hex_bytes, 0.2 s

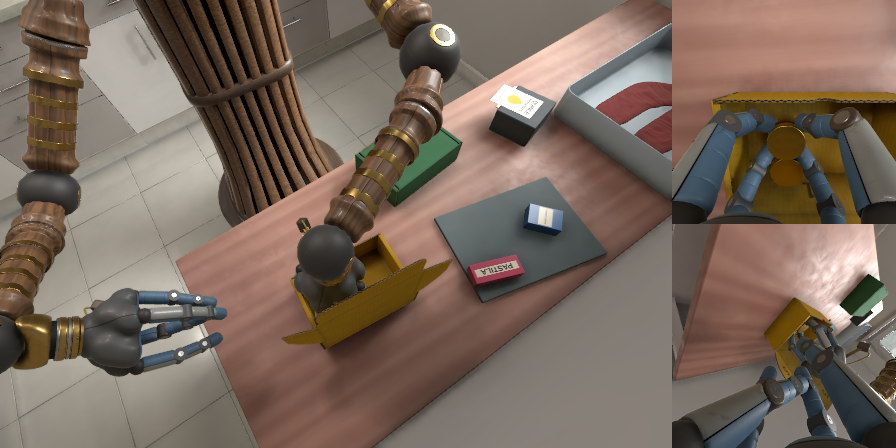R -288 620 131, 70 67 24, 63 -74 21, 0, tips 0 29 159, 32 5 190, -1 36 190, -32 4 189. L -66 741 226, -6 99 11, 31 -9 95, 44, tips 0 33 179, 29 0 179, 0 -31 179, -35 0 179. Base. Camera 1575, -7 89 46, 100 8 0

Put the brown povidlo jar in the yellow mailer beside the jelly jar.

800800800800800800FFF8008008008008008008008008008008008007F67F285C800800800D9C8008008007FE80F7FF8107F780A7FD7EF802800800800
